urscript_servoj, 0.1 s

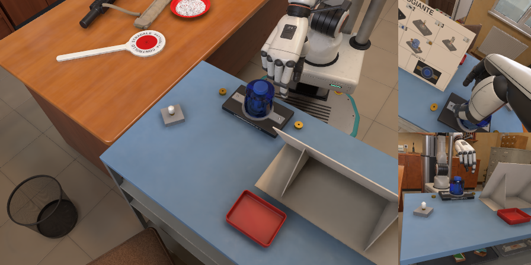R joints 15 -21 119 3 50 -21, 532 -49 184, 10 17 -98, 98 -21 6, 36, tips 21 27 177, 21 106 178, 9 62 105, -14 57 94, -30 56 85. Torso joints 311. Base. Camera 1239 -5 926, -50 -26 -82, -39 92 -5
servoj([0.2665, -0.3591, 2.0685, 0.0497, 0.8648, -0.3608])
rq_move(188)
set_thumb([0.021, 0.027, 0.177])
set_index([0.021, 0.106, 0.178])
set_middle([0.009, 0.062, 0.105])
set_ring([-0.014, 0.057, 0.094])
set_little([-0.030, 0.056, 0.085])
set_torso([0.311])
set_base([0.000, 0.000, 0.0000])

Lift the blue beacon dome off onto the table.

servoj([0.4499, -0.3263, 2.0657, 0.3070, 0.9439, -0.5990])
set_base([0.000, 0.000, -0.0001])
